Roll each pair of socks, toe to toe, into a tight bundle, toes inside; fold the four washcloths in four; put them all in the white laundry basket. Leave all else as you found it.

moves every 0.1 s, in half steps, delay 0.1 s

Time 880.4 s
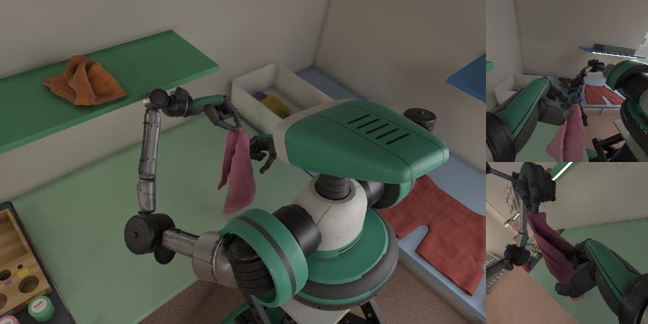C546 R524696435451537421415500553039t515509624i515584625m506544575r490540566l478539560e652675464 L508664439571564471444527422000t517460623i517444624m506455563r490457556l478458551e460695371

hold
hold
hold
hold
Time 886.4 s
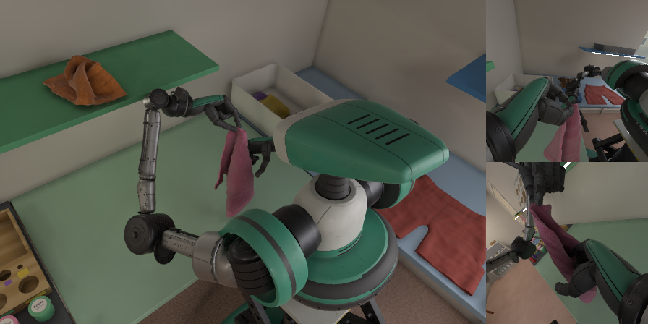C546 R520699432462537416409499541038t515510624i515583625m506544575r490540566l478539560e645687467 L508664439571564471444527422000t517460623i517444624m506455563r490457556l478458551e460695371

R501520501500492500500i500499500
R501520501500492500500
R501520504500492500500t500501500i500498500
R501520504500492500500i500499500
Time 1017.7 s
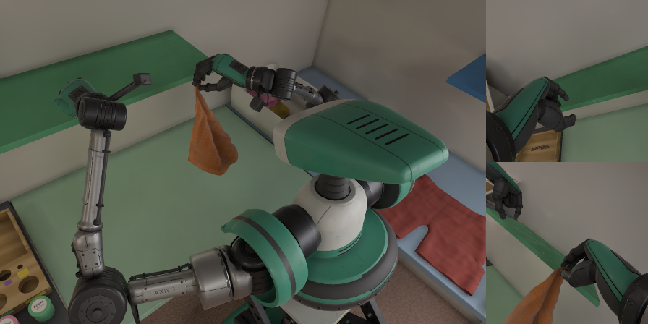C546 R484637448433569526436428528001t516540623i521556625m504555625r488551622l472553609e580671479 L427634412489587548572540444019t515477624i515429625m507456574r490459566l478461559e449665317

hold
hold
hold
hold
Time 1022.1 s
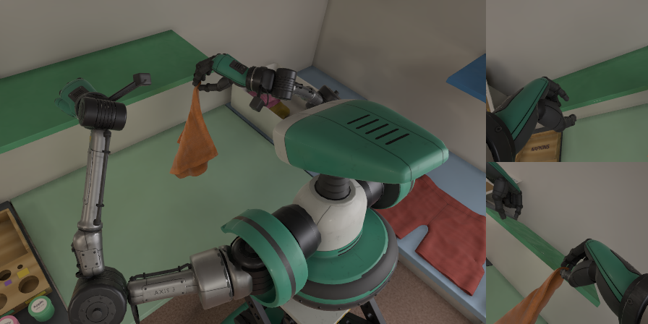C546 R484637448433569526436428528001t516540623i521556625m504555625r488551622l472553609e580671479 L427634412489587548572540444019t515477624i515429625m507456574r490459566l478461559e449665317

hold
hold
hold
hold
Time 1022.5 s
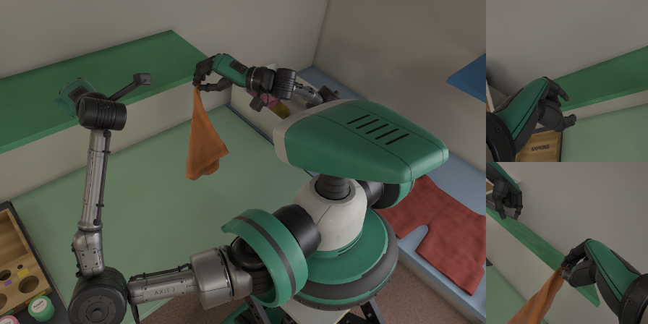C546 R484637448433569526436428528001t516540623i521556625m504555625r488551622l472553609e580671479 L427634412489587548572540444019t515477624i515429625m507456574r490459566l478461559e449665317

hold
hold
hold
hold
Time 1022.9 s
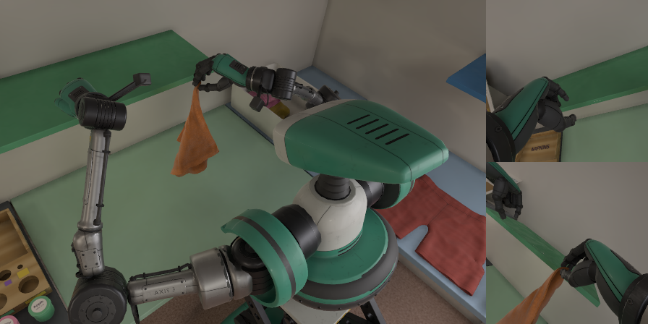C546 R484637448433569526436428528001t516540623i521556625m504555625r488551622l472553609e580671479 L427634412489587548572540444019t515477624i515429625m507456574r490459566l478461559e449665317

hold
hold
hold
hold
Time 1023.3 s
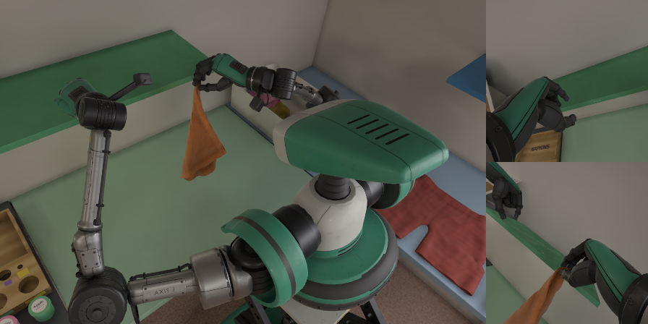C546 R484637448433569526436428528001t516540623i521556625m504555625r488551622l472553609e580671479 L427634412489587548572540444019t515477624i515429625m507456574r490459566l478461559e449665317

hold
hold
hold
hold
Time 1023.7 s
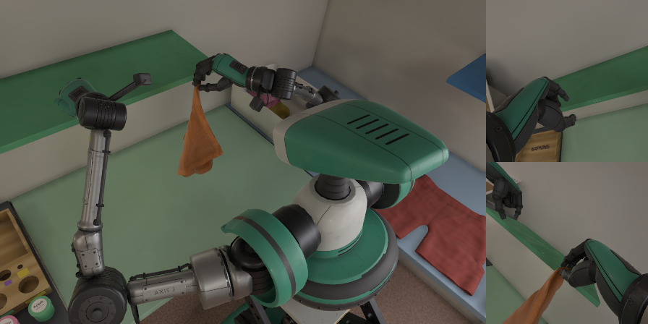C546 R484637448433569526436428528001t516540623i521556625m504555625r488551622l472553609e580671479 L427634412489587548572540444019t515477624i515429625m507456574r490459566l478461559e449665317

hold
hold
hold
hold
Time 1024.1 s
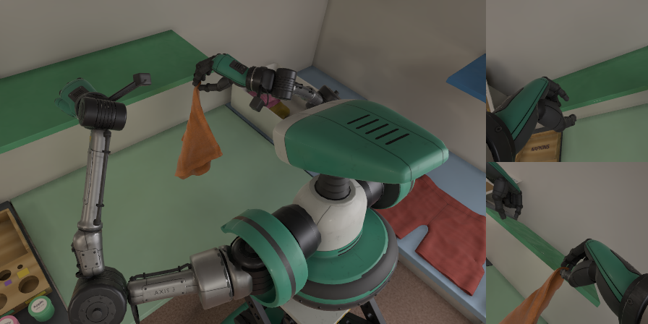C546 R484637448433569526436428528001t516540623i521556625m504555625r488551622l472553609e580671479 L427634412489587548572540444019t515477624i515429625m507456574r490459566l478461559e449665317

hold
hold
hold
hold
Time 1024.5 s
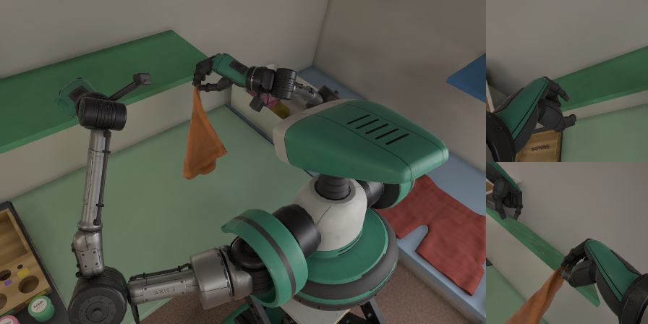C546 R484637448433569526436428528001t516540623i521556625m504555625r488551622l472553609e580671479 L427634412489587548572540444019t515477624i515429625m507456574r490459566l478461559e449665317

hold
hold
hold
hold
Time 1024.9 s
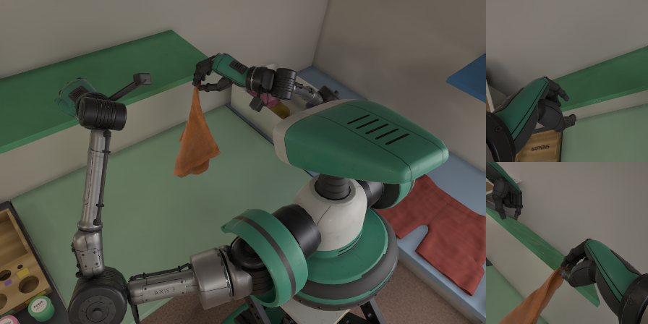C546 R484637448433569526436428528001t516540623i521556625m504555625r488551622l472553609e580671479 L427634412489587548572540444019t515477624i515429625m507456574r490459566l478461559e449665317

hold
hold
hold
hold
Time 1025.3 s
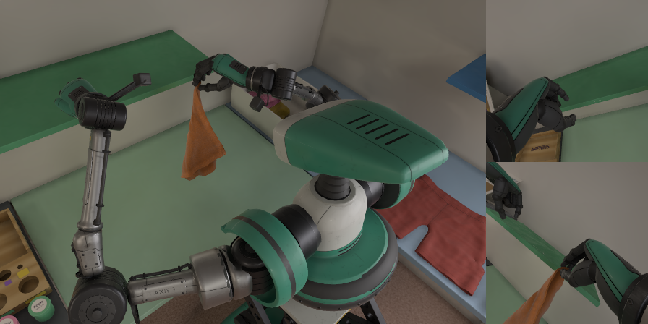C546 R484637448433569526436428528001t516540623i521556625m504555625r488551622l472553609e580671479 L427634412489587548572540444019t515477624i515429625m507456574r490459566l478461559e449665317

hold
hold
hold
hold
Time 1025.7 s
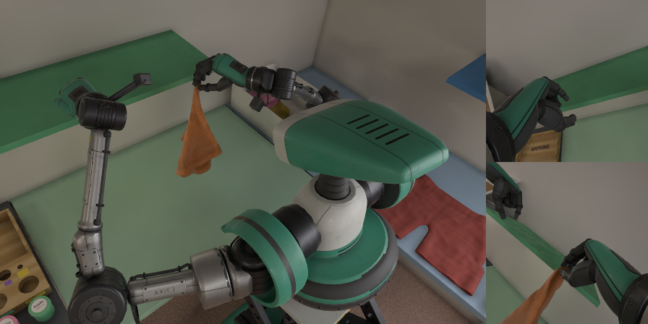C546 R484637448433569526436428528001t516540623i521556625m504555625r488551622l472553609e580671479 L427634412489587548572540444019t515477624i515429625m507456574r490459566l478461559e449665317

hold
hold
hold
hold
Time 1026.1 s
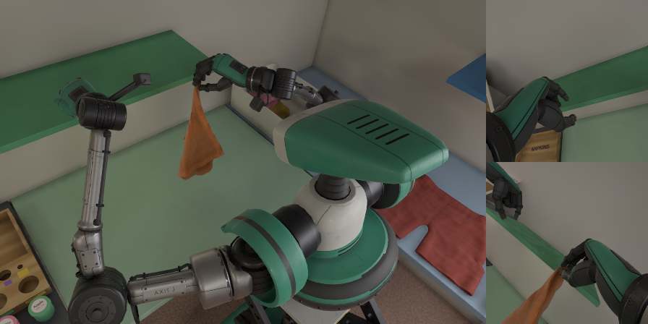C546 R484637448433569526436428528001t516540623i521556625m504555625r488551622l472553609e580671479 L427634412489587548572540444019t515477624i515429625m507456574r490459566l478461559e449665317

hold
hold
hold
hold
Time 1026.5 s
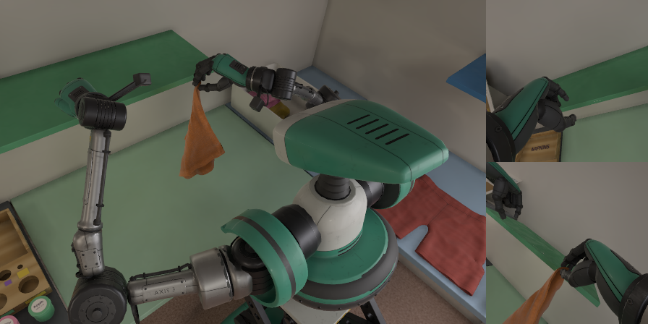C546 R484637448433569526436428528001t516540623i521556625m504555625r488551622l472553609e580671479 L427634412489587548572540444019t515477624i515429625m507456574r490459566l478461559e449665317

hold
hold
hold
hold
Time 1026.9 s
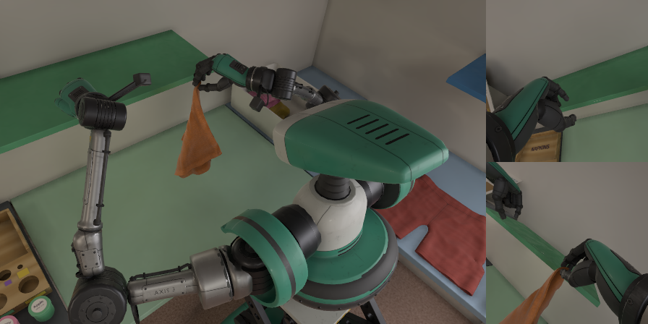C546 R484637448433569526436428528001t516540623i521556625m504555625r488551622l472553609e580671479 L427634412489587548572540444019t515477624i515429625m507456574r490459566l478461559e449665317

hold
hold
hold
hold
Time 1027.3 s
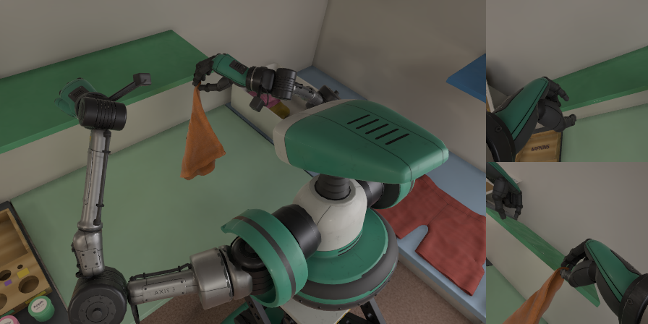C546 R484637448433569526436428528001t516540623i521556625m504555625r488551622l472553609e580671479 L427634412489587548572540444019t515477624i515429625m507456574r490459566l478461559e449665317

hold
hold
hold
hold
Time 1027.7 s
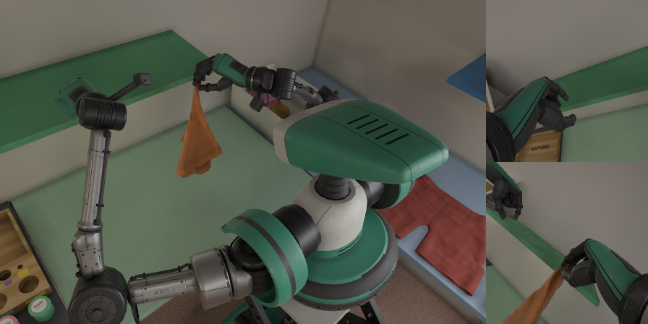C546 R484637448433569526436428528001t516540623i521556625m504555625r488551622l472553609e580671479 L427634412489587548572540444019t515477624i515429625m507456574r490459566l478461559e449665317

hold
hold
hold
hold
